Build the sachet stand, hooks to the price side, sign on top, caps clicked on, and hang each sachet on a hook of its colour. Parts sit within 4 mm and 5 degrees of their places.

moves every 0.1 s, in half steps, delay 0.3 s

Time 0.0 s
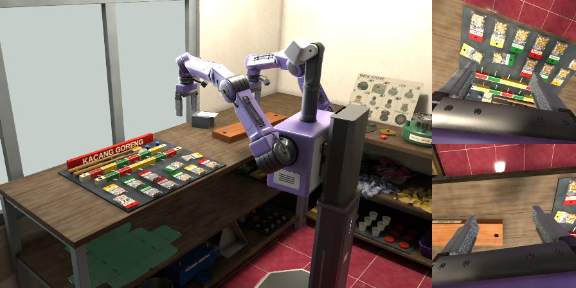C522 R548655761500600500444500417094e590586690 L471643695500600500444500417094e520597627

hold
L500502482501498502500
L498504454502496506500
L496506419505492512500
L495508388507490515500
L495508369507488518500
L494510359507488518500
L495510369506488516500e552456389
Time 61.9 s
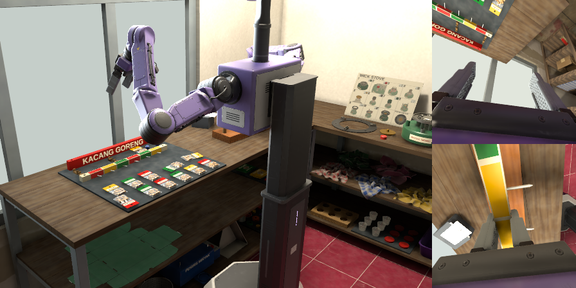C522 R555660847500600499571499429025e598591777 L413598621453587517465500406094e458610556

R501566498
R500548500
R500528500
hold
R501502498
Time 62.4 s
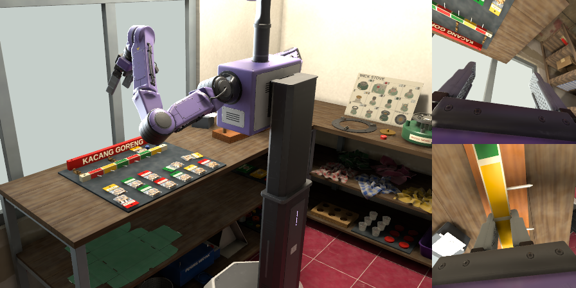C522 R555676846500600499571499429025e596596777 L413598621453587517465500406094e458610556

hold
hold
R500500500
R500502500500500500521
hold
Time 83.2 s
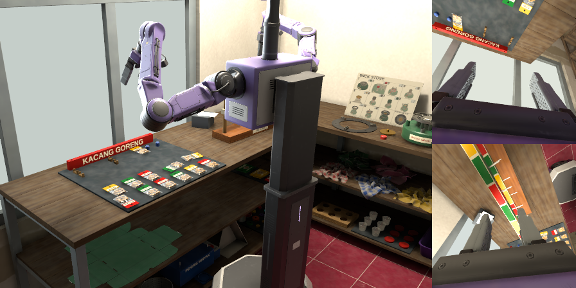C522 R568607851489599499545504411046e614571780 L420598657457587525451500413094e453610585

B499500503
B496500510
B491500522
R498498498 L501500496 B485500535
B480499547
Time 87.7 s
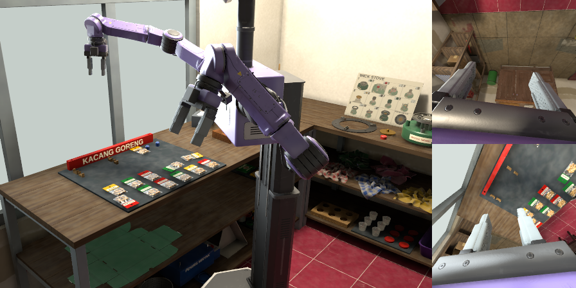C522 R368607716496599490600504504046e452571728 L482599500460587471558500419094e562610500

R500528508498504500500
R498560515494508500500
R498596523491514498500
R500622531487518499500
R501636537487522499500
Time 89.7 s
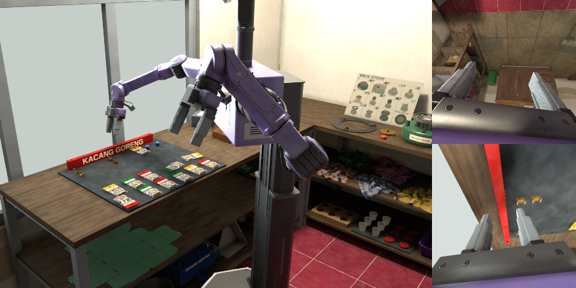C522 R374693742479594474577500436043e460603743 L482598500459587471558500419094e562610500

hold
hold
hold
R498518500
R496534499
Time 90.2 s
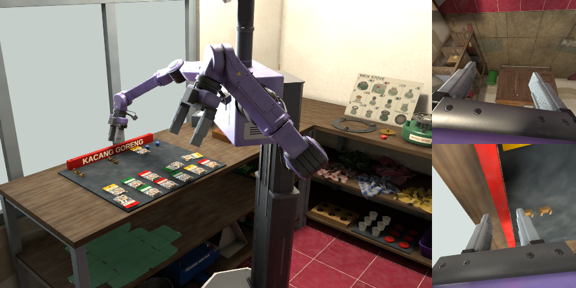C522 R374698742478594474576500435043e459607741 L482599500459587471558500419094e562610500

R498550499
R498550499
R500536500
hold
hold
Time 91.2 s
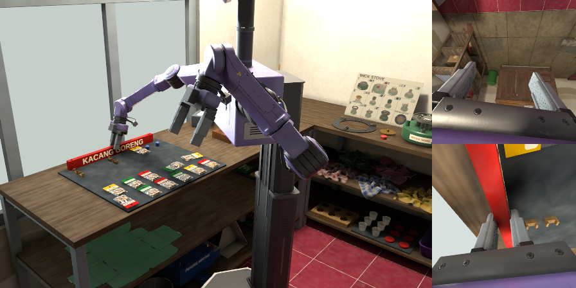C522 R374707742478594474576500435022e455612737 L482598500459587471558500419094e562610500

R500472500
R502442500
R507404496
R516376490
R525362483498498500500
R530358480498496500500
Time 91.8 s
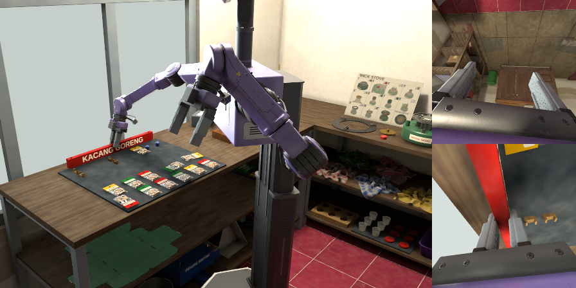C522 R374700742478594475576500435022e458607740 L482598500460587471558500419094e562610500

R533362477498494500500
R533362477
R533362477498496500500
R533360477498496500500
R533360477498494500500
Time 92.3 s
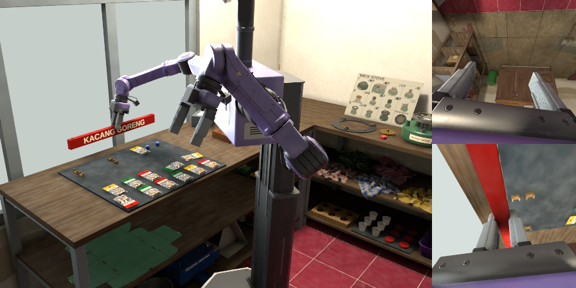C522 R379674739478594474577500437022e472598751 L482598500460587471558500419094e562610500

R533360477
R533360477498494500500
R535360477
R535360475498494500500
R535360477
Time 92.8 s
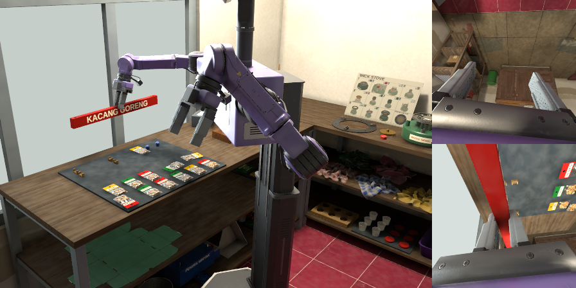C522 R386646735479594473579501439022e481598755 L482598500460587471558500419094e562610500

R533360477498494500500
R533364477
R528380479500496500500
R522404482500496500500
R515438488
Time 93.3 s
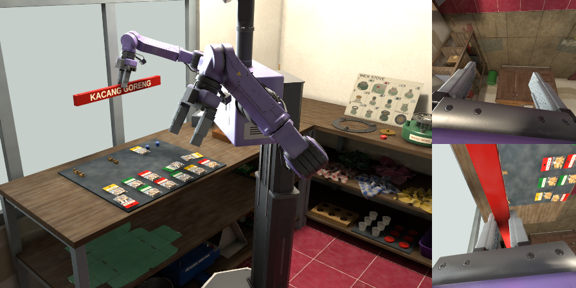C522 R393619730479594472581501441022e482596755 L482598500459587471558500419094e562610500

hold
hold
hold
hold
hold
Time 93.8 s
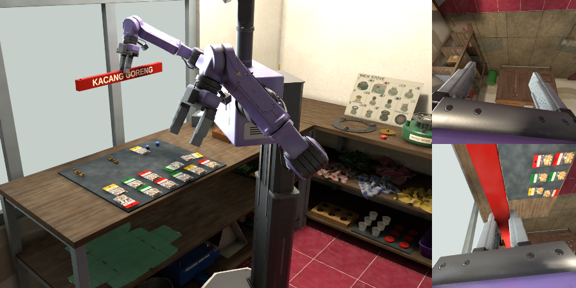C522 R396607728480594472582501443022e481594755 L482599500459587471558500419094e562610500

B498500503
B491500511
B480500525
R504496501 L508498500 B469499543
R510492500 B459497562
R509492496 B451496574
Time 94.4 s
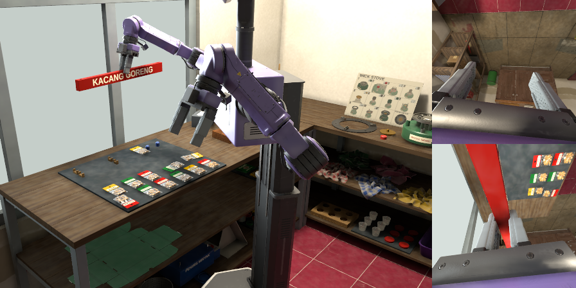C522 R396607728480594472582500443022e483594755 L484599500460587471559500419094e566610501

R505494493 L510500496 B444495581
B439494586
B435493590
L504498506 B433492589
B432492587
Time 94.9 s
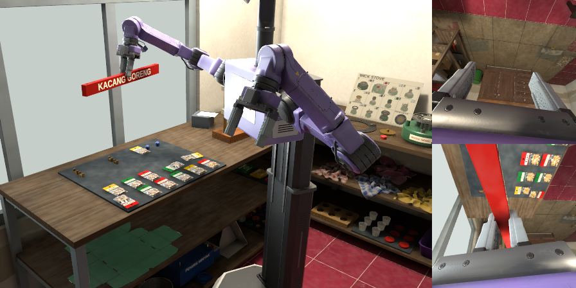C522 R402607705486594469592500460022e479594748 L534599499466587463574500432094e618611519

B434493582
B439493575
L496498501 B445494566
B452495556
R496502501 L492500497 B461496542
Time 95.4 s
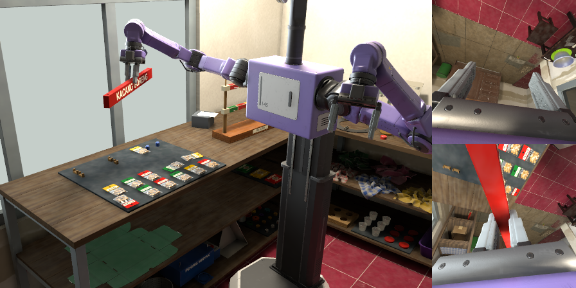C522 R418606674496594466599501490022e478594738 L605599517478587455590500457094e678611560

B471497532
R496500500 B482497518
L494502495
R494500499 L492502494 B498498495
B499498487
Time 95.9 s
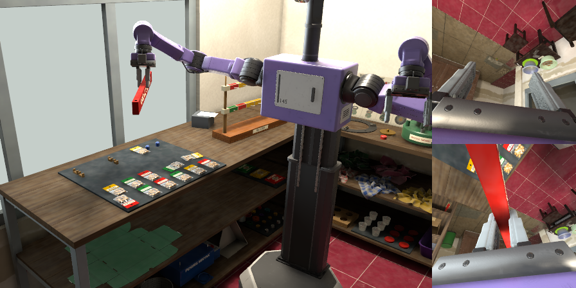C522 R432606660502594466600501507022e480594734 L643598538487586452597500474094e704611589

B497498479
R504496506 L503498503 B495498469
B493498459
R503498508 L501498503 B491498448
B490498439
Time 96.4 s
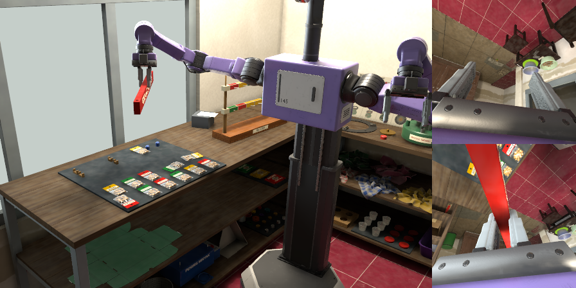C522 R431607668501594466600500504022e484594742 L637599537485587453595500470094e700610585

L496500499 B489498431
B488499423
R501496502 B487499417
L502500502 B486499412
B485499409
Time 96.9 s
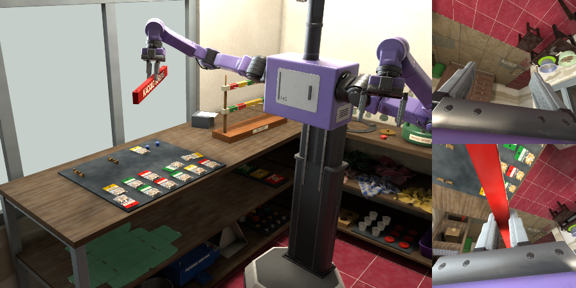C522 R436607708494594466598500483022e502594768 L610599537476587457587500451094e683610571

R502498502 B485499405
B485499402
B484499401
B484499403
L502498500 B485499404
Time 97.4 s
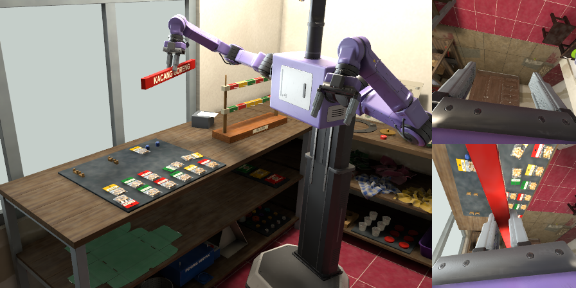C522 R455607755485594469591500458022e538594798 L578599545465587464571500430094e653610557

B486499406
B486499411
B486499415
B487499421
R501496497 B488499428
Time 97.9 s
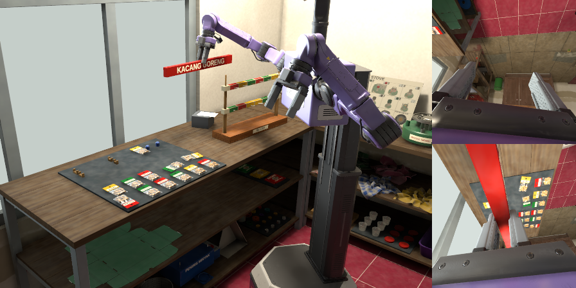C522 R490607801476594475574500433022e581594817 L545598564456587476547500412094e621610553

L503500496 B490499436
R498498497 B491499445
B493499455
R498498497 L500502497 B494499466
R498498497 B495499477
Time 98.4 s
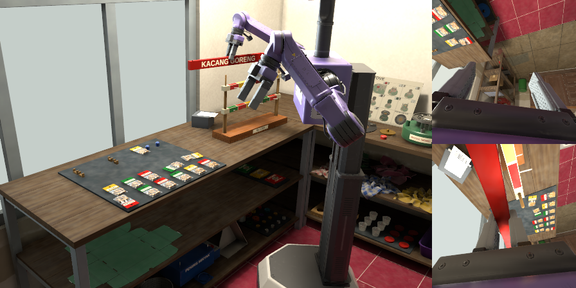C522 R528607830471594481555501416022e616594822 L523598586452587488524500403094e596610556

B496498489
R496498495 L503500495
hold
R497498497
hold
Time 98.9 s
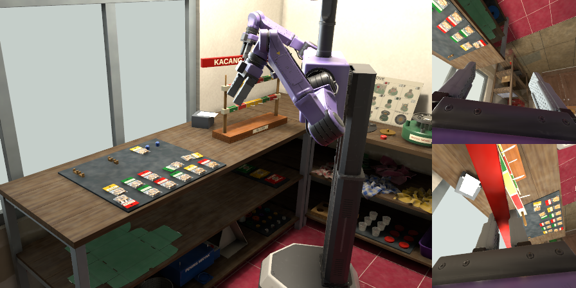C522 R540607836470594484549501413022e627594823 L517598593451587491517500401094e588610558

L500500500
hold
hold
R503498500 B500500500
R517498511500492500500
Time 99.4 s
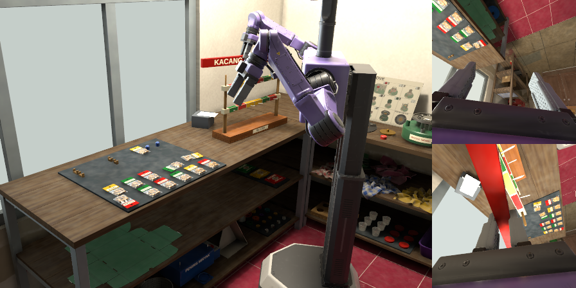C522 R539607836470594484549500413022e627594823 L517598593451587492517500401094e589610558

R535498526500484500500
R560498543500474500500
R579500556500468500500
R586506561500466500500
R579514556499468498500
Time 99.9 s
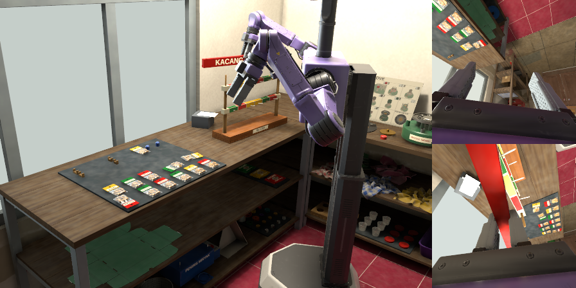C522 R542607838471594482553500415022e628595822 L517599593451587492517500401094e589610558

R555528540499478498500
R531538521
R511532507500496500500
hold
R502504499
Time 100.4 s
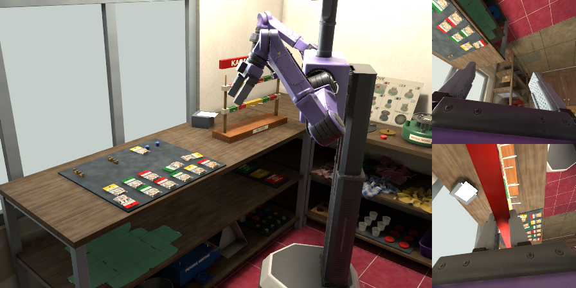C522 R557610848475594476570500428022e633598822 L517598593451587491517500401094e589610558

R502500499
hold
hold
R500506500
R501514502
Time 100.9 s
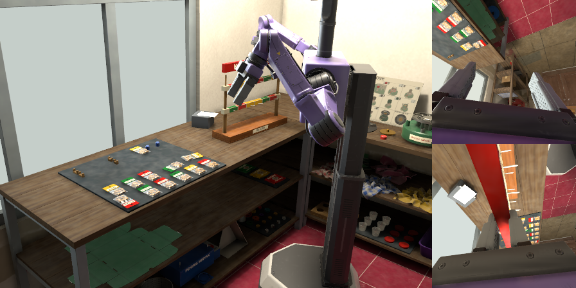C522 R558613849476594476570500429022e634599821 L517599593451587491517500401094e589610558

R501522502499500498500
R501524502
R500524500
R500522500
R500514500
hold
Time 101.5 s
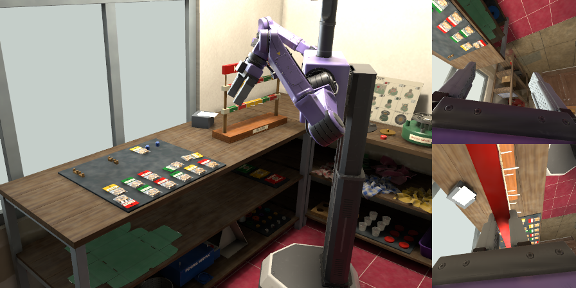C522 R558617849476594475570499429022e635600821 L517598593451587491517500401094e589610558

hold
hold
R500518497
R500536497
R502554499
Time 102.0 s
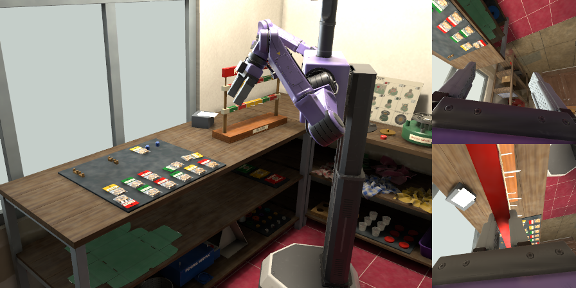C522 R558619849476594475570499429022e636600821 L517598593451587491517500401094e589610558

R501558502
R500550500
R502538499
R502522499
hold
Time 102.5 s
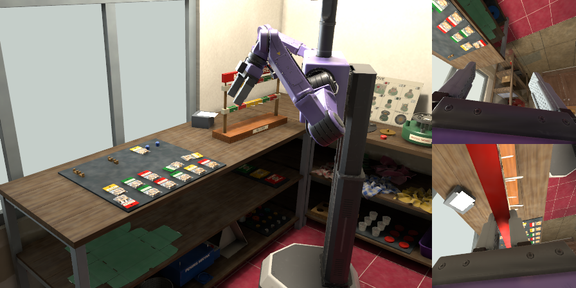C522 R558629849476594475570499429022e638603820 L517598593451587491517500401094e589610558

hold
hold
hold
R500502500500500500525
hold
hold
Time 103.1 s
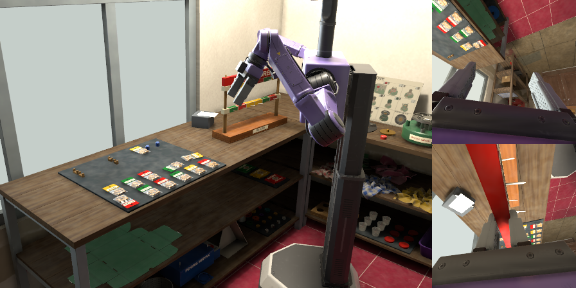C522 R558631849476594476570499429022e639604820 L517599593451587492517500401094e589610558

hold
R500496500
R505476506
R509450508
R502426493500502500500
R488412471500504500500
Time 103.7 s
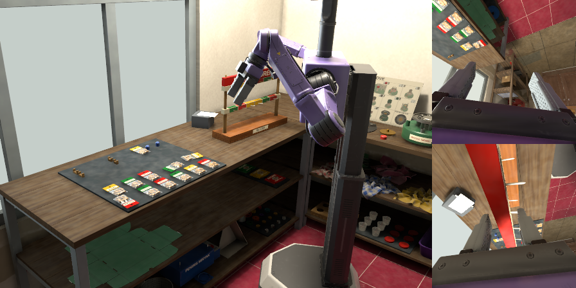C522 R558632849476594476570499429047e639604820 L517599593451587492517500401094e589610558

R470420439498508501500
R453434417498510501500
R443448402498512501500
R440454398500512503500
R448462410498510504500
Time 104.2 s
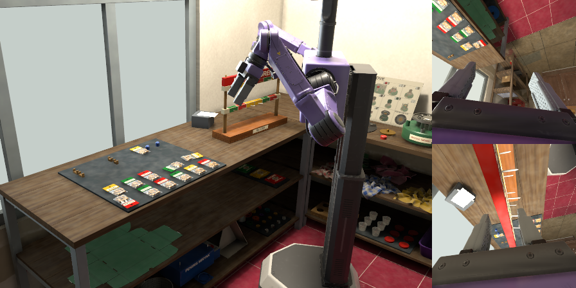C522 R556617845475594476568499427047e636601821 L518598593451587491517500401094e589610558

R459470430497508503500
R475482455
hold
hold
hold
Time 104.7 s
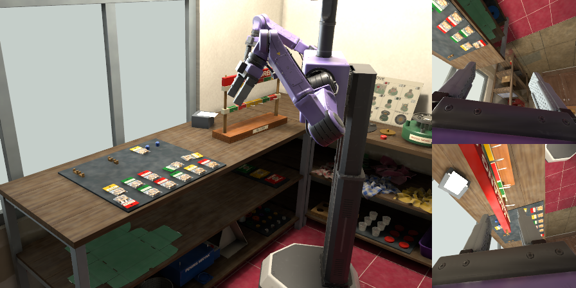C522 R545609826472593477563500422047e632598822 L517599593451587491517500401094e589610558

hold
hold
B502500504
B509500515
B519501532
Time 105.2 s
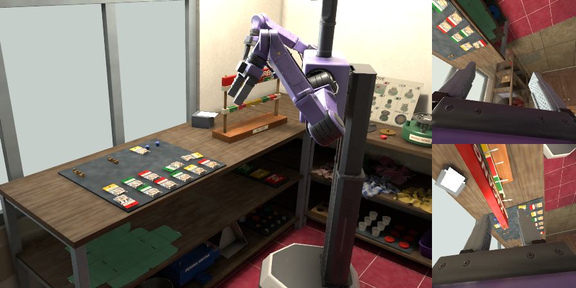C522 R545609825472593477563500422047e632598822 L517598593451587491517500401094e589610558

R492502499 L496502498 B530501550
B538502564
R486502495 B544503573
L497502495 B546504579
R500498496 B546504578
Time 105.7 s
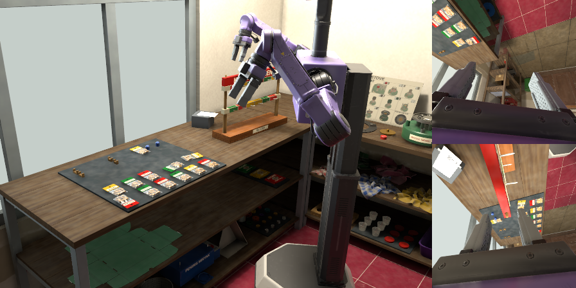C522 R519609817474593474571500430047e606598823 L519598583452586486528500404094e593610556

L505500497 B544503572
B539503563
B531502551
B522502536
R507498504 L505498503 B511501516
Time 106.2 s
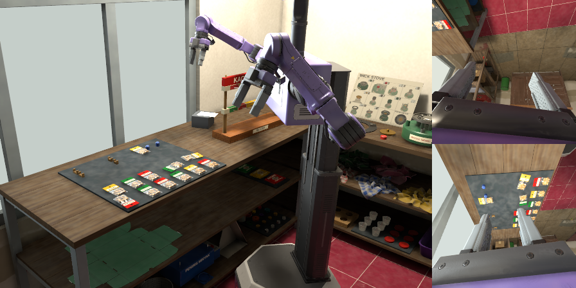C522 R467609786482593468586499450047e550598815 L526599559457587474551500414094e605611553

R510496506 L505496505
R510498508 L503496505
hold
hold
hold
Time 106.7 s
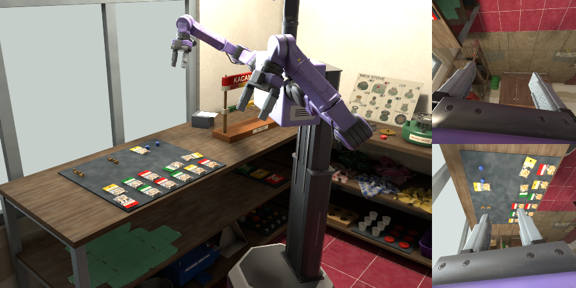C522 R456609776484593467590500456047e536598810 L529598554459587472557500418094e608610553

hold
hold
hold
hold
hold
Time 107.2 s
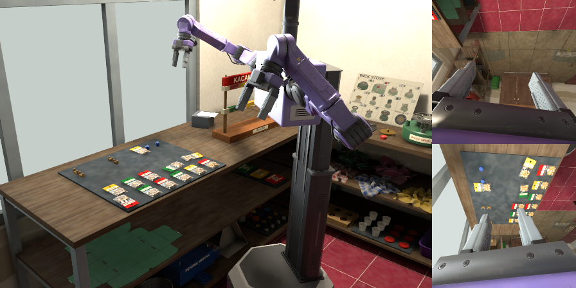C522 R456609777484593467590500456047e536598810 L529599554459587472557500418094e608610553

hold
hold
R484524496502500499500
R465552493504502499500
R442584487506502498500
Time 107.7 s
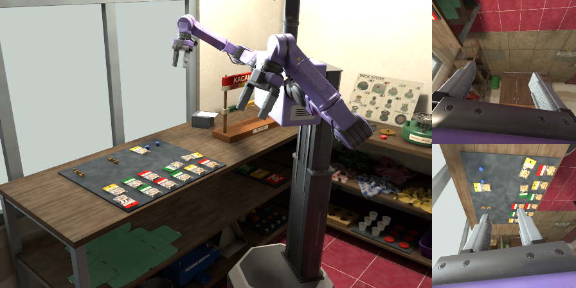C522 R456609777484593467590500456047e536598810 L529599554459587472557500418094e608610553

R429604482
R424618479504504501500
R423624477503504503496
R425626475501506504500
R429626474499506504500
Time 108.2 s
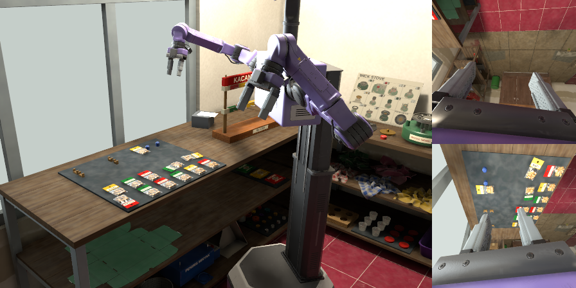C522 R445624774485594470589500455047e532596809 L529599554459587472557500418094e608610553

R430628471497508505500
R432630471495510505500
R436632472495512505500
R439634473495514504500
R443634472493514504500
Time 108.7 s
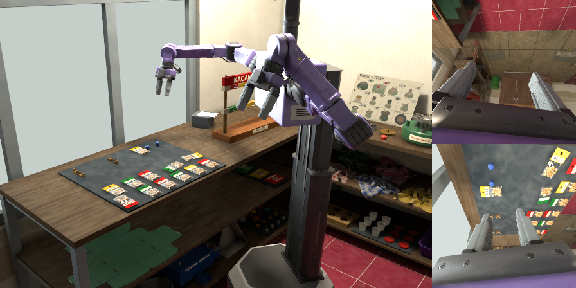C522 R431649769482594471587501451043e522593805 L529599554459587472557500418094e608610553

R446636471493516504500
R451638472493518506500
R455640473493518506500
R461638478495518505500
R468634482495516505500
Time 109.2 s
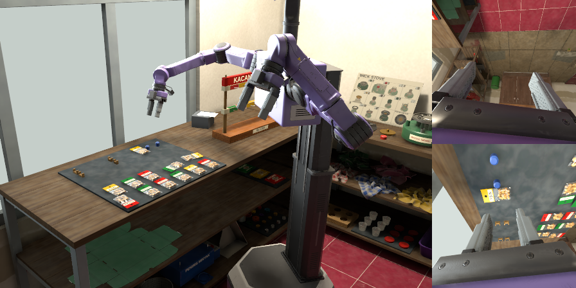C522 R420676763478592468582500443043e509595796 L529599554459587472557500418094e608610553

R480618487497512503500
R490598492
R497562497499504502500
R500532500
hold
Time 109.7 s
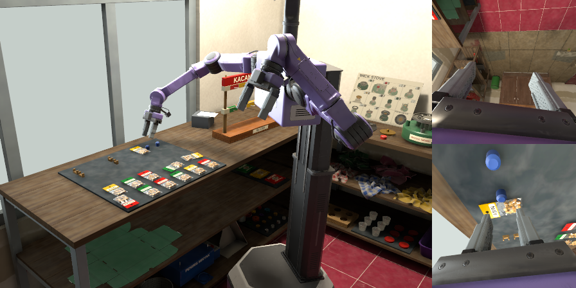C522 R414701760473591468576499435043e499607785 L529599554459587472557500418094e608610553

R500502500
hold
hold
R498516501
R500530500
R500542500
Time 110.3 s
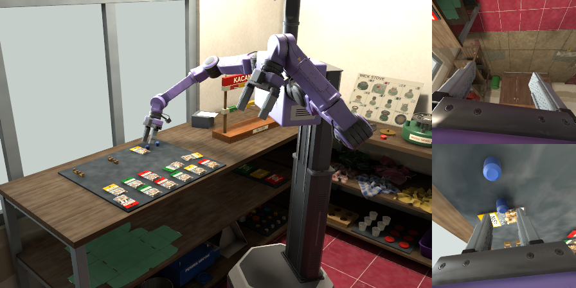C522 R414705760472591468576500435043e499610784 L529599554459587472557500418094e608610553

R500542500
R500530500
hold
hold
R501502502500500500460
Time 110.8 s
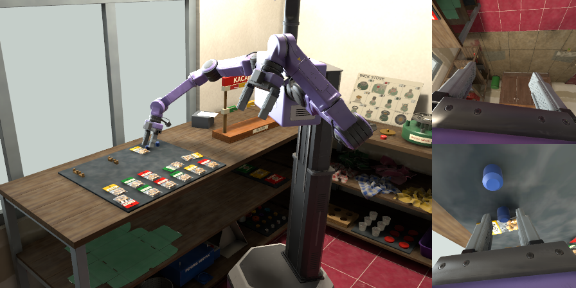C522 R413712760473591468576500435043e498615781 L529599554459587472557500418094e608610553

R500500500500500500460
R500500500500500500476
R500500500
R500496500
R502472499
